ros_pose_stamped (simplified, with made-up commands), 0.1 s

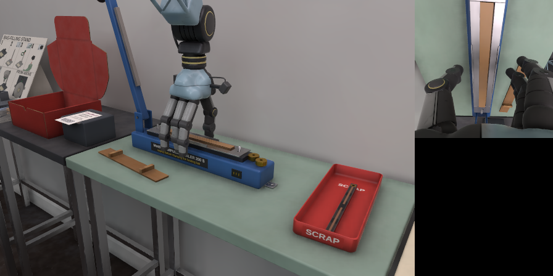R 582 -458 74, 0 0 -100, -97 22 0, 99, tips 0 -60 182, 30 79 181, 0 62 184, -30 80 181. Base. Camera -168 -847 382, 85 40 -35, 43 -90 0
pose: {position: {x: 0.5824, y: -0.4576, z: 0.0744}, orientation: {x: 0.623, y: -0.782, z: -0.001, w: 0.001}}
gripper: {position: 0.0988}
thumb: {thumb_x: 0.0000, thumb_y: -0.0600, thumb_z: 0.1823}
index: {index_x: 0.0303, index_y: 0.0794, index_z: 0.1810}
middle: {middle_x: 0.0000, middle_y: 0.0621, middle_z: 0.1836}
ring: {ring_x: -0.0303, ring_y: 0.0802, ring_z: 0.1807}
base: {forward: 0.0000, left: 0.0000, turn_left: 0.000}

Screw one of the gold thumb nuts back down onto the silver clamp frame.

gripper: {position: 0.1523}
thumb: {thumb_x: 0.0000, thumb_y: -0.0902, thumb_z: 0.1766}
index: {index_x: 0.0303, index_y: 0.1236, index_z: 0.1581}
middle: {middle_x: 0.0000, middle_y: 0.0901, middle_z: 0.1786}
ring: {ring_x: -0.0303, ring_y: 0.1238, ring_z: 0.1580}
